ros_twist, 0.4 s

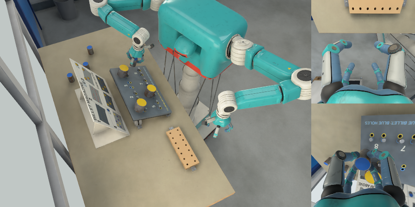R 285 -219 156, 6 -26 -96, 91 40 -5, 29, tips 0 -20 121, 21 0 122, 0 23 122, -21 0 122. L 324 402 215, 0 1 -100, 43 -90 -1, 70, tips 0 42 123, 42 0 123, 0 -42 123, -42 0 123. Base. Camera 927 605 1303, -38 -38 -84, -71 70 0

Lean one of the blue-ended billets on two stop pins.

right_twist: {linear: {x: -0.018, y: 0.069, z: -0.030}, angular: {x: 0.02, y: -0.05, z: -0.03}}
right_gripper: {position: 0.015}
right_thumb: {thumb_x: 0.000, thumb_y: 0.000, thumb_z: 0.000}
right_index: {index_x: 0.000, index_y: 0.000, index_z: 0.000}
right_middle: {middle_x: 0.000, middle_y: 0.000, middle_z: 0.000}
right_ring: {ring_x: 0.000, ring_y: 0.000, ring_z: 0.000}
left_twist: {linear: {x: 0.000, y: 0.000, z: 0.000}, angular: {x: 0.00, y: 0.00, z: 0.00}}
left_gripper: {position: 0.070}
left_thumb: {thumb_x: 0.000, thumb_y: 0.000, thumb_z: 0.000}
left_index: {index_x: 0.000, index_y: 0.000, index_z: 0.000}
left_middle: {middle_x: 0.000, middle_y: 0.000, middle_z: 0.000}
left_ring: {ring_x: 0.000, ring_y: 0.000, ring_z: 0.000}
cmd_vel: {linear: {x: 0.000, y: 0.000}, angular: {z: 0.000}}
